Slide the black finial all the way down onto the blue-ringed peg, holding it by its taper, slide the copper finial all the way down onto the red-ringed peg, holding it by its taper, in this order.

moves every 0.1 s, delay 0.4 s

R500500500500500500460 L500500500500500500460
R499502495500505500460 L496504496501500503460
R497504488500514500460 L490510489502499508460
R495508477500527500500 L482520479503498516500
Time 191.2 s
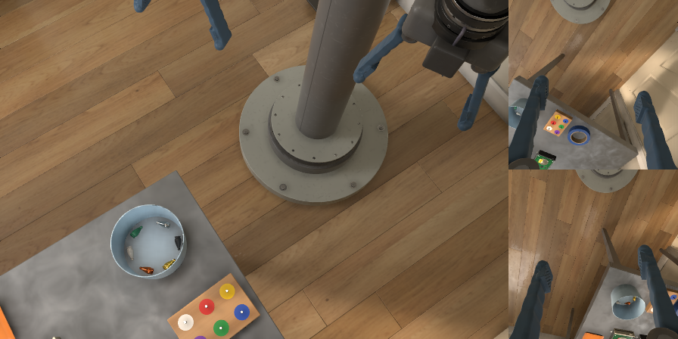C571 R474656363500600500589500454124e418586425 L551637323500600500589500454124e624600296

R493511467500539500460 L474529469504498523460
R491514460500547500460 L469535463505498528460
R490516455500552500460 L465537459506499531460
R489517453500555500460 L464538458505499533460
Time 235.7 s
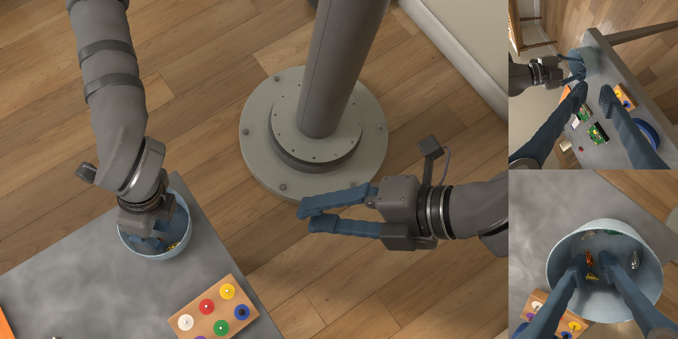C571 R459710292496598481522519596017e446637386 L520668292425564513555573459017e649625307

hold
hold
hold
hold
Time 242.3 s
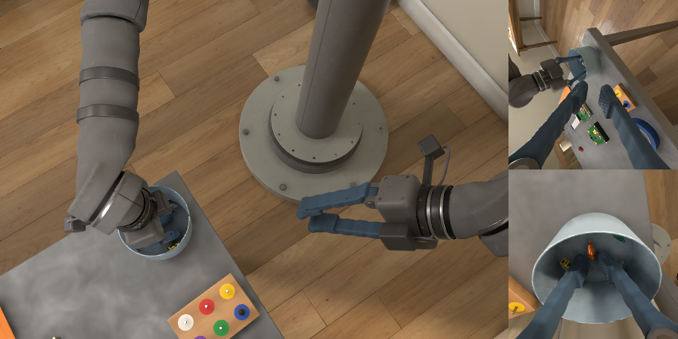C571 R463713297513599505463500593017e460632375 L520668292425564513555573459017e649625308

R500500500500500500492
hold
hold
hold
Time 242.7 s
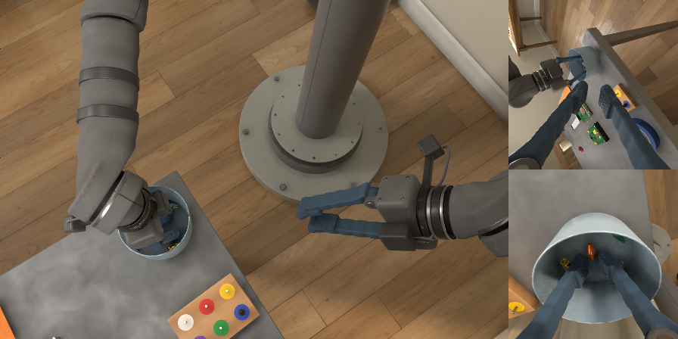C571 R463712297513599505463500593017e460632375 L520668292425564513555573459017e649625308

hold
hold
hold
hold
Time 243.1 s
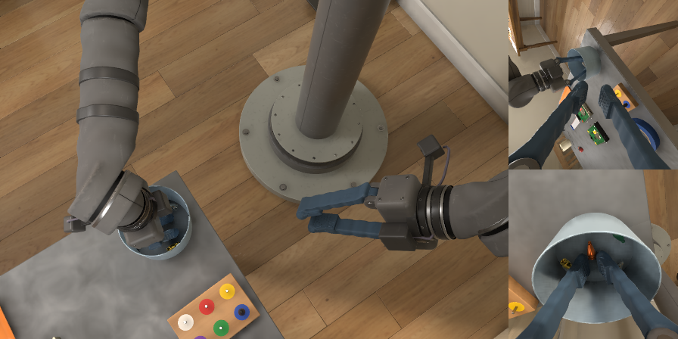C571 R463712297513599505463500593010e460632375 L520668292425564513555573459017e649625308

hold
hold
hold
hold
hold
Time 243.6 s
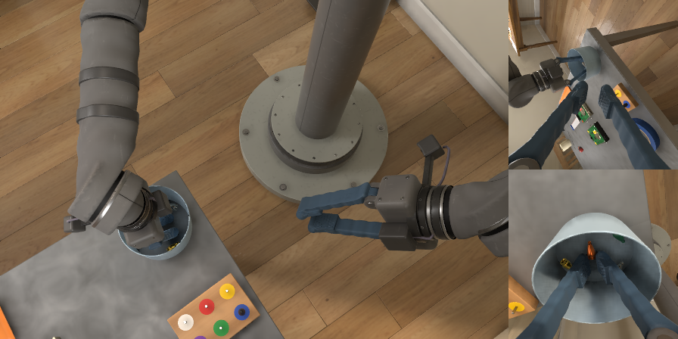C571 R463712297513599505463500593010e460632375 L520668292425564513555573459017e649625308

hold
hold
hold
hold
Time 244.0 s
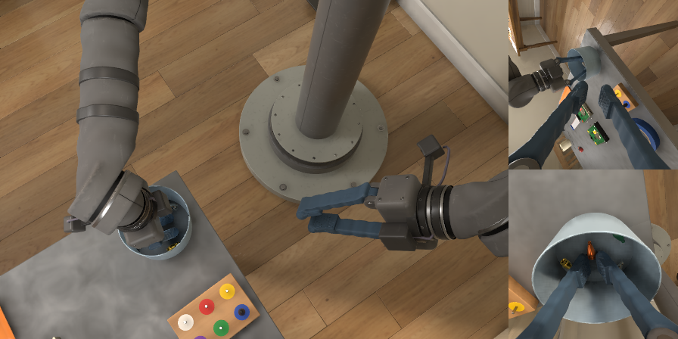C571 R463712297513599505463500593010e460632375 L520668292425564513555573459017e649625308

hold
hold
hold
hold
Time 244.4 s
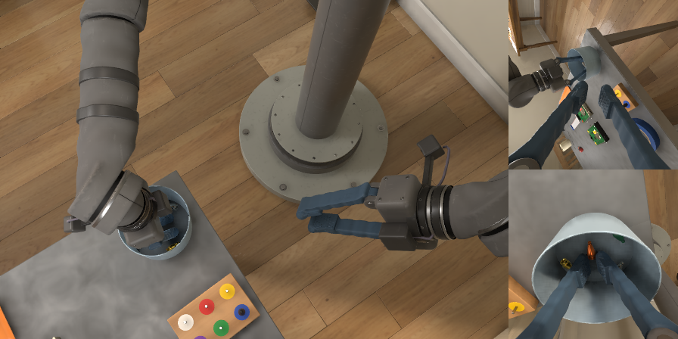C571 R463713297513599505463500593010e460632375 L520668292425564513555573459017e649625308

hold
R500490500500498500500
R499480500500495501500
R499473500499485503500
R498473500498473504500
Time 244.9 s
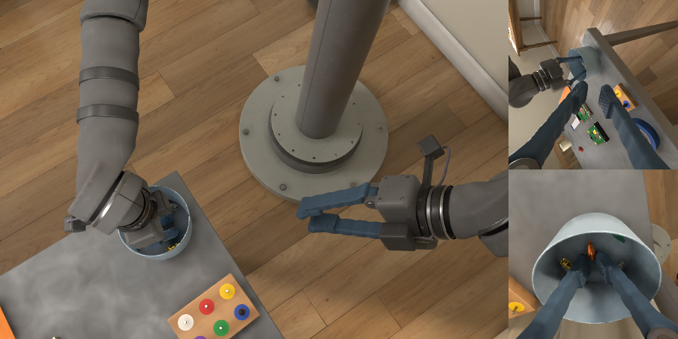C571 R463713297513599505463500593010e460632375 L520668292425564513555573459017e649625308

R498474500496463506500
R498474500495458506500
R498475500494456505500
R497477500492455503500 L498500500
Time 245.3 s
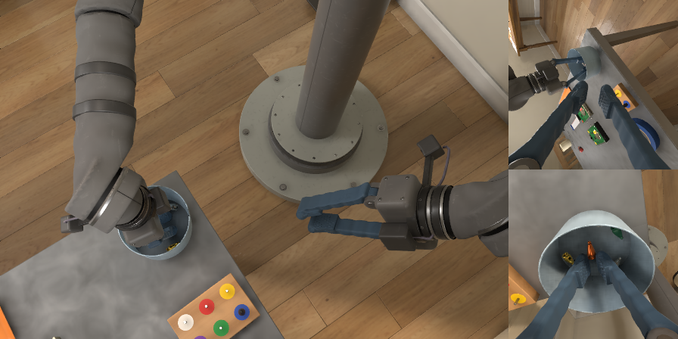C571 R463708297512599505458500591010e458630376 L520668292425564513555573459017e649625307

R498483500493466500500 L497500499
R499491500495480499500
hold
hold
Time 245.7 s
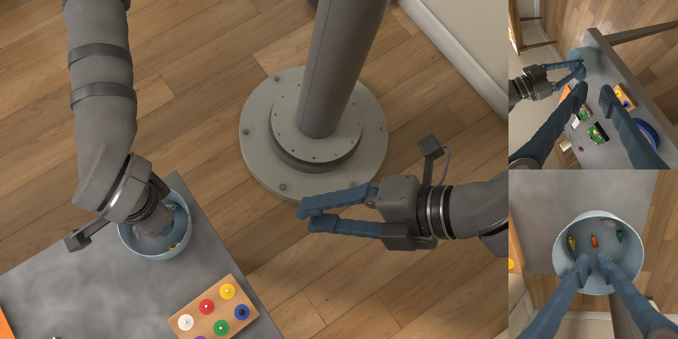C571 R462699297503600503423500564008e454623377 L520668292425564513555573459017e649625308

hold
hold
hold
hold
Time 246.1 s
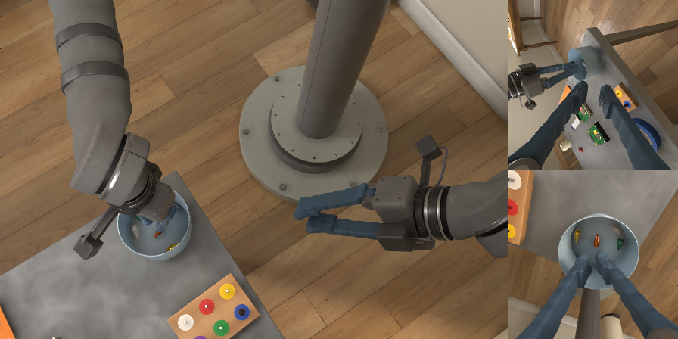C571 R462695296503600498408503538008e448621380 L519668292425564513555573459017e648625307

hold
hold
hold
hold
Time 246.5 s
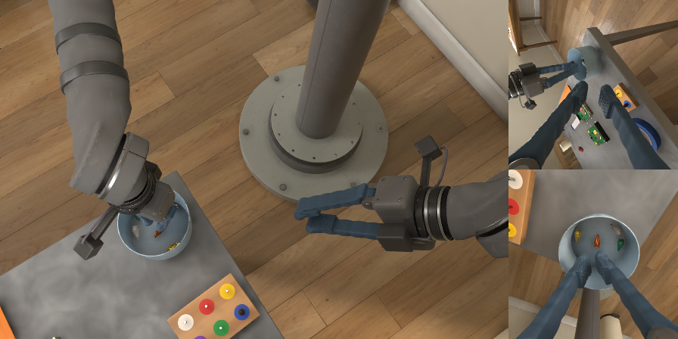C571 R462695296503600497408504538008e448621380 L519668292425564513555573459017e648625307

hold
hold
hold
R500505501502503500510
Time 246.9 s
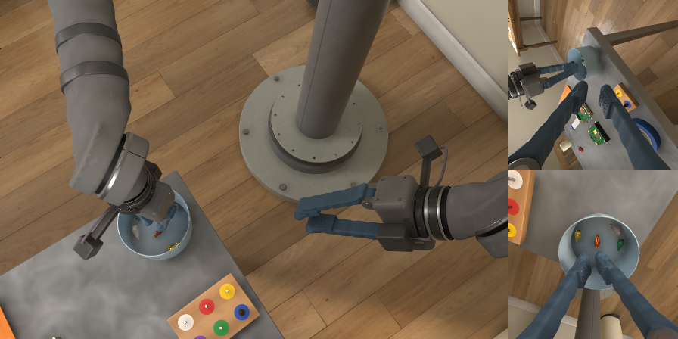C571 R462695296503600497408504538008e448621380 L519668292425564513555573459017e648625307

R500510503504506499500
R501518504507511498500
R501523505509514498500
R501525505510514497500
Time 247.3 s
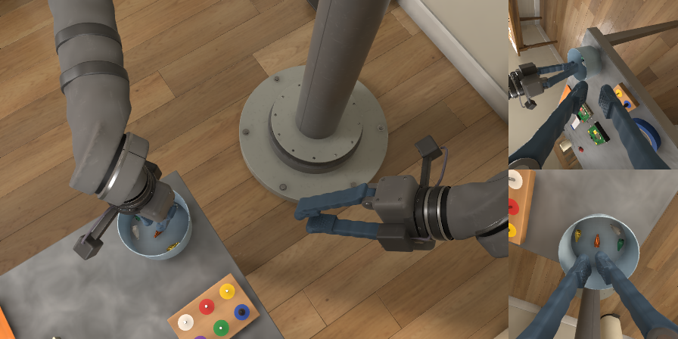C571 R462695296503600497408504538008e448621380 L519668292425564513555573459017e648625307

R501524505509512498500
R500521504506509498500
R501520502
R500519501
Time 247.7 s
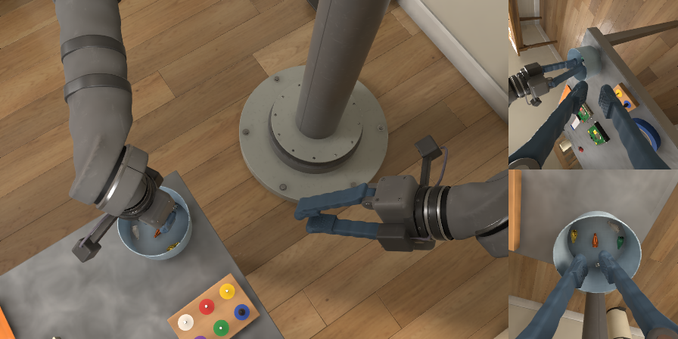C571 R462700297505600503412502547018e452623378 L519668292425564513555573459017e648625307

R500517500
R500513500
R500507500
hold
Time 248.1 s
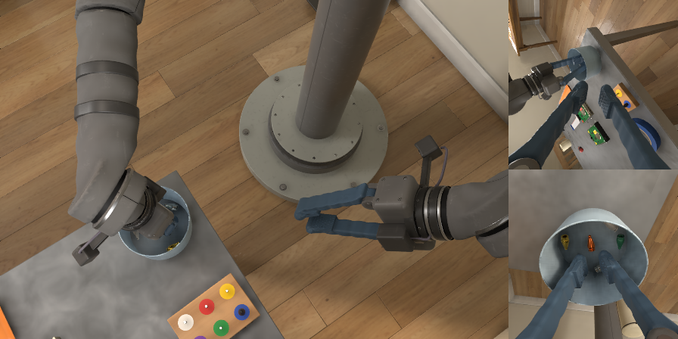C571 R462707299508599511418500557018e461627374 L519668292425564513555573459017e648625307

hold
hold
hold
hold
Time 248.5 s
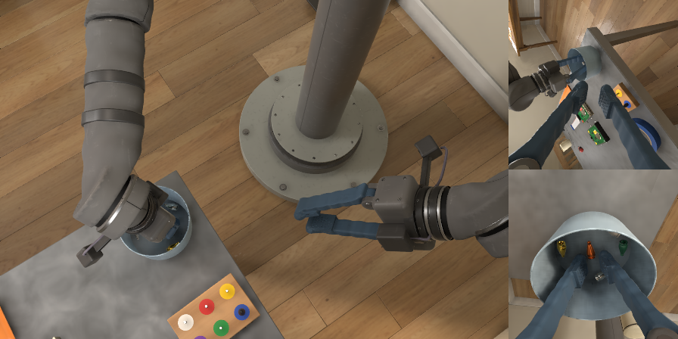C571 R462712299508599511418500558018e463630373 L519668292425564513555573459017e648625307

R500501499501500500500
R500502499
R500503500
R500503500
R500503500
R500503500
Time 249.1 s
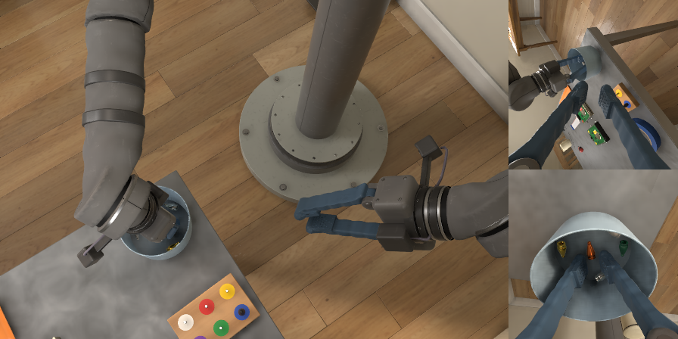C571 R462712299508599511418500558018e463630373 L519668292425564513555573459017e648625307

R500500500
hold
hold
hold
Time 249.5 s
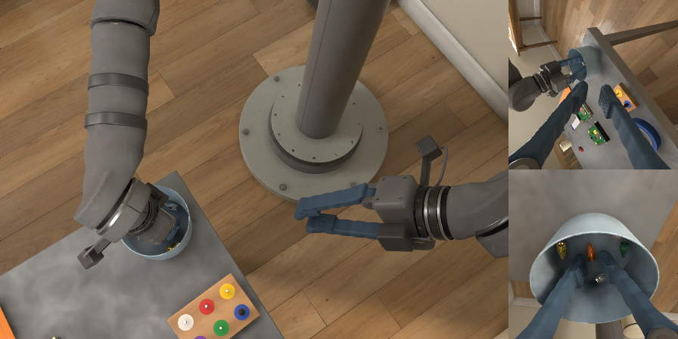C571 R462713299508599512418500558018e466630372 L519668292425564513555573459017e648625307

hold
hold
R500500500500500500491
hold
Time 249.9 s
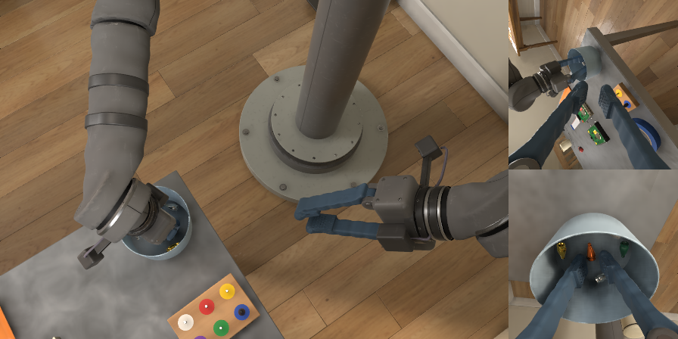C571 R462713299508599512418500558018e466630372 L519668292425564513555573459017e648625307

hold
hold
hold
hold
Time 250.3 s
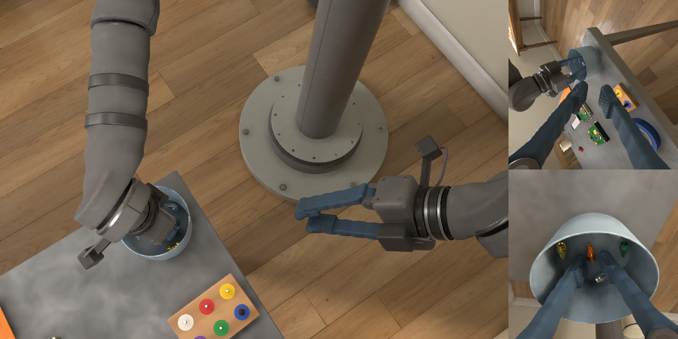C571 R462712299508599512418500558018e466630372 L519668292425564513555573459017e648625307

hold
hold
hold
hold
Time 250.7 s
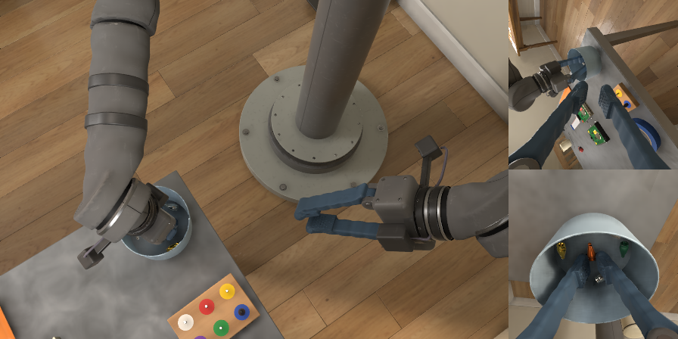C571 R462712299508599512418500558010e466630372 L519668292425564513555573459017e648625307

hold
hold
hold
hold
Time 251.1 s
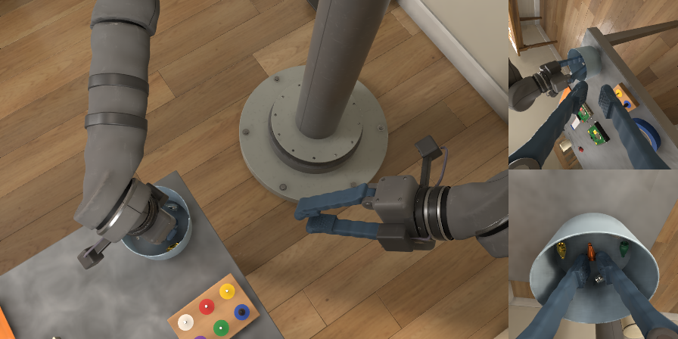C571 R462713299508599512418500558010e466630372 L519668292425564513555573459017e648625307

hold
hold
hold
hold
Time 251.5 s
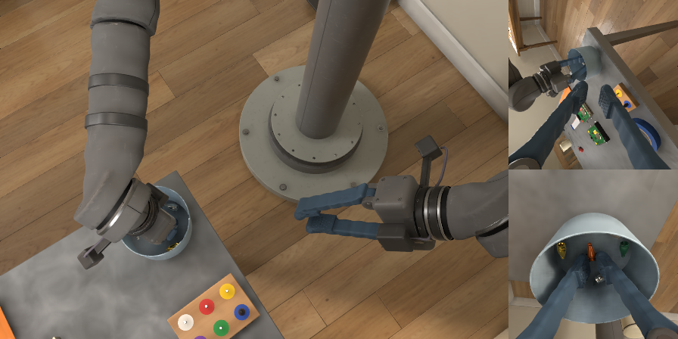C571 R462713299508599512418500558010e466630372 L519668292425564513555573459017e648625307

hold
R500490500500499500500
R500480500499495501500
R499473500497485502500
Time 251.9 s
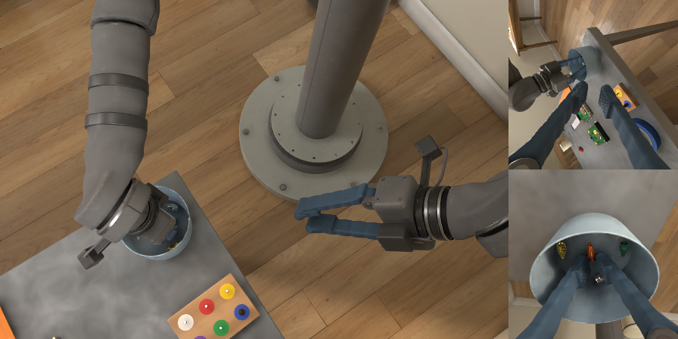C571 R462712299508599512418500558010e466630372 L519668292425564513555573459017e648625307

R498473500495473502500
R498474499494463502500
R498474499492458501500 L498500500
R499474498490456500500 L488499498
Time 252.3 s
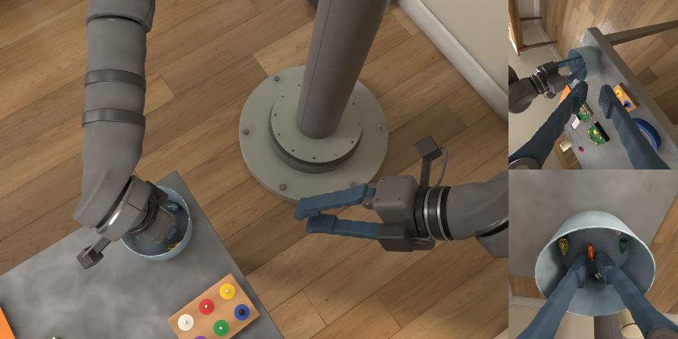C571 R462709299507599511417500555010e464629373 L519668292425564513555573459017e648625307

R499475499488456497500 L474499495
R499478498484458492500 L456498491
R499481498481461486500 L443497489
R498484497477464481500 L434496487
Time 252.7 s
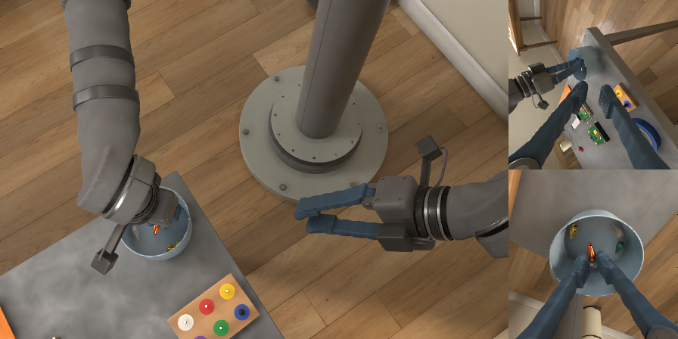C571 R461700298501600505402500518010e455622376 L519668292425564513555573459017e648625307

R498485497474467479500 L430496487
R498486497472469480500 L430498488
R498486497470471482500 L431500490
R498487497470474484500 L440506496
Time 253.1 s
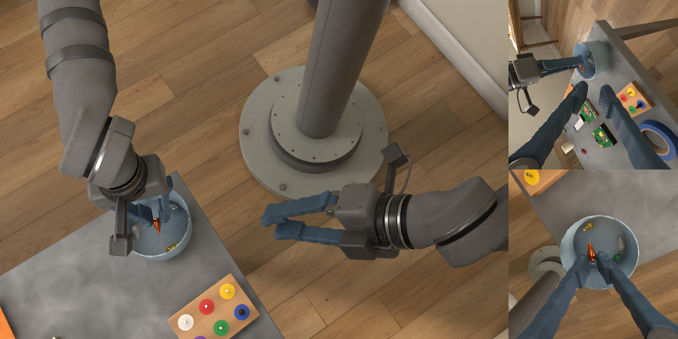C571 R461693298511599490405508471010e442619385 L505667289425564514555573459017e637629302

R498489498471478486500 L450512501
R499491498476483489500 L461519509
R499493499482488492500 L468523513
R499496499489493495500 L475525515
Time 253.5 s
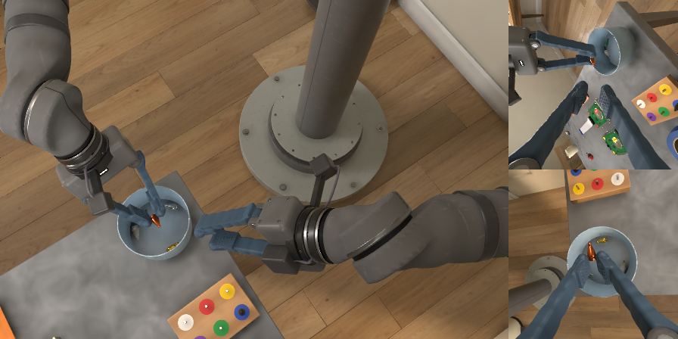C571 R461689297538587470424512436010e431627398 L482666285425564514555573459017e615632295

L480522513
L487515509
hold
L498503502
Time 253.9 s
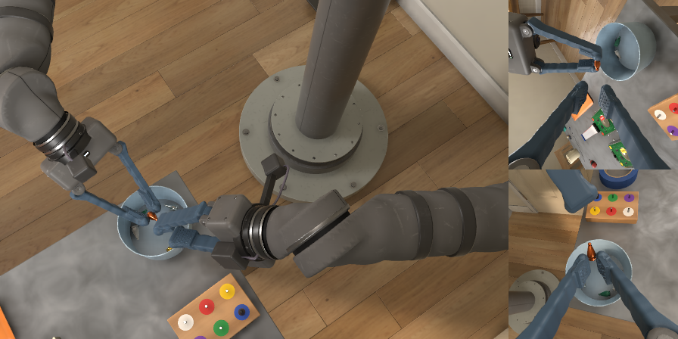C571 R461686296555573459439501421010e427636406 L469672288425565514555573459017e601635295

hold
hold
hold
L497504502
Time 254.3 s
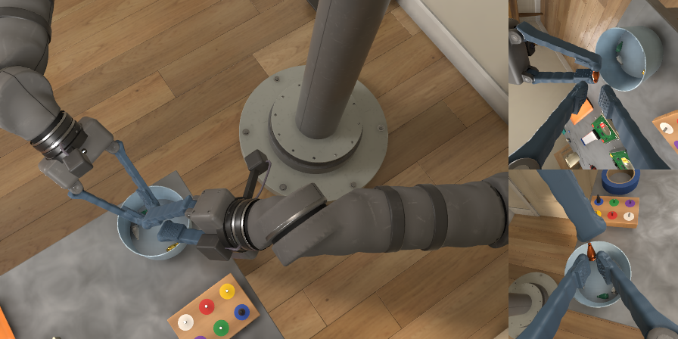C571 R460685296557570457440500420010e427637407 L465677290425564513555573459017e596638296

L494508504499501500500
L492510506
L492510506
L493509506
L493509505
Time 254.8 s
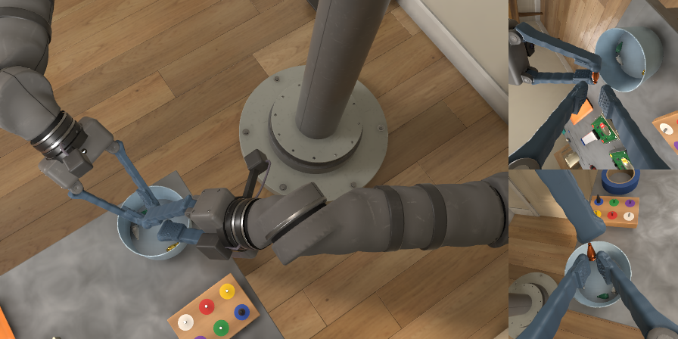C571 R460685296557570457440500420010e427637407 L465678291425564513555573459017e596638296

L495506504
hold
hold
hold
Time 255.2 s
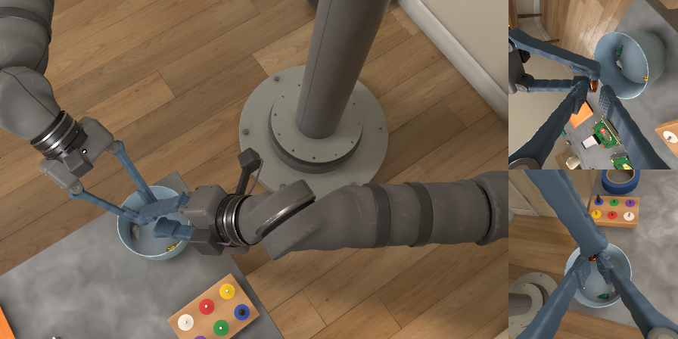C571 R460685296557570457440500420010e427637407 L462681293425565514555572458017e594640296

L500500500500500500492
hold
hold
hold
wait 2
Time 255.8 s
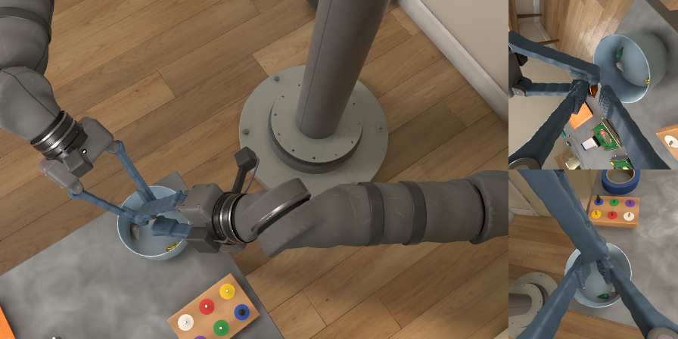C571 R460685296557570457440500420010e427637407 L461682293425565513555572458017e593641297

hold
hold
R500500500500500500512
hold
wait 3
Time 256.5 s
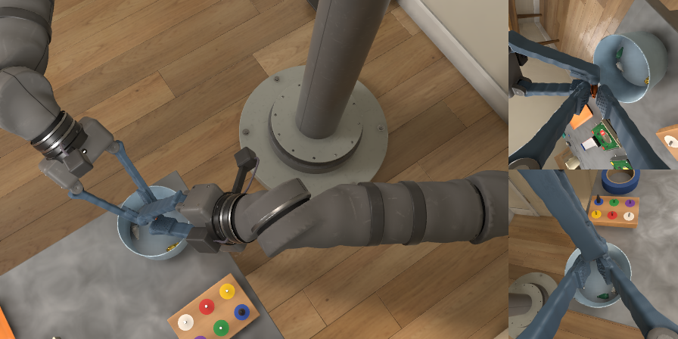C571 R460685296557570457440500420010e427637407 L461682293425565513555572458010e593641297

hold
R492502508 L506496494499499498500
R485503518 L511493487498496495500
R481497535 L517495478495491489500
R482487548 L519501473492487483500
R485479558 L520505468490483478500
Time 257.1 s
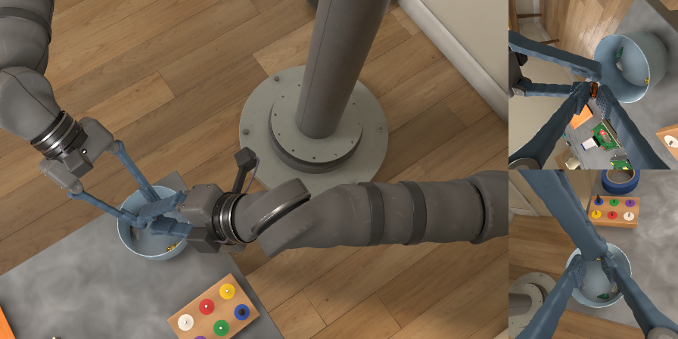C571 R460685296557570457440500420022e427637407 L461682293425565513555572458010e593641297

R487474563 L520507465489481476500
R488473565501499499500e479491562 L521508464490479475500
R488473565 L522508463490479475500
R489474564 L522508464491478474500
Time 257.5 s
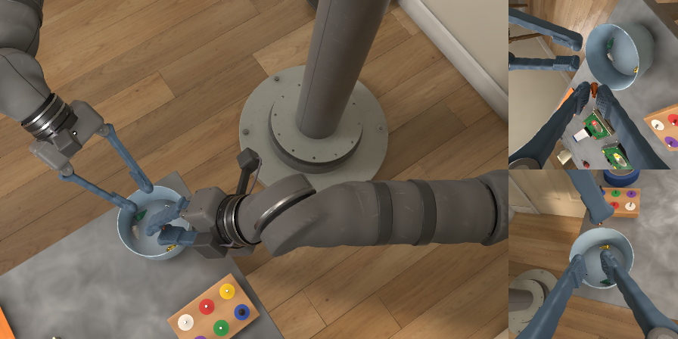C571 R455685305557570457440500420022e422637416 L465681288431572505564565460010e594635295

R489475560 L521508464492478474500
R491479551 L521509465493478474500
R493484538 L520513467494479475500
R496490523 L516521474496483480500
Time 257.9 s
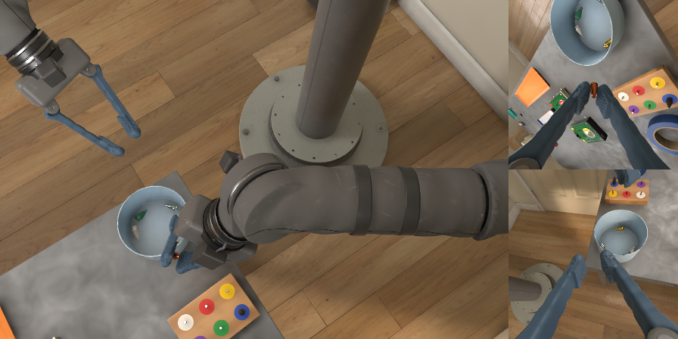C571 R451676325556570457440500420022e415634437 L472684277453587484586541470010e586624293

L511530482497488485500
R500498504 L507535491
L503536496
L501530499
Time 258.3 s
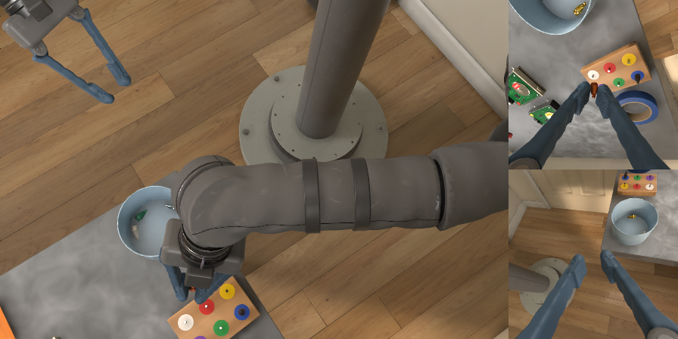C571 R448669343557570457440500420022e412630454 L479687265485594469599513491010e571615296

L500525500
L500515500
hold
L500502500
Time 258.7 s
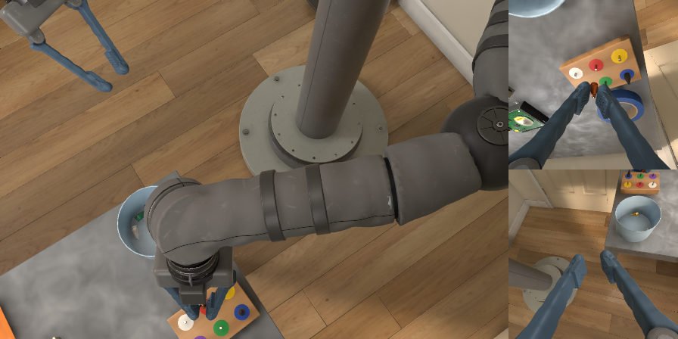C571 R447668346557570458440500420022e412629456 L482697261500594466600500501010e562618300

hold
hold
L500501500
L500502500
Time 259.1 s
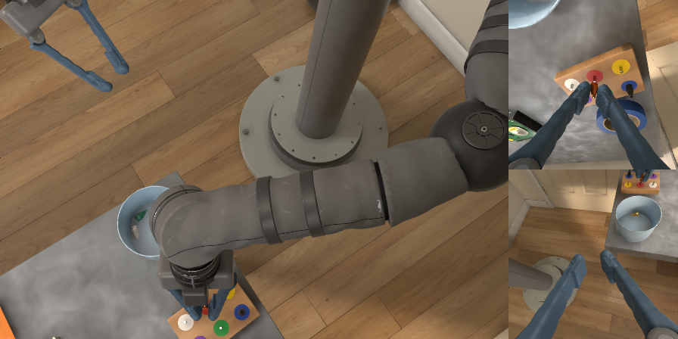C571 R447668346557570458440501420022e412629456 L482703261501594466600500501010e561622300

hold
L499503500
L500503500
L500504500
L500504500
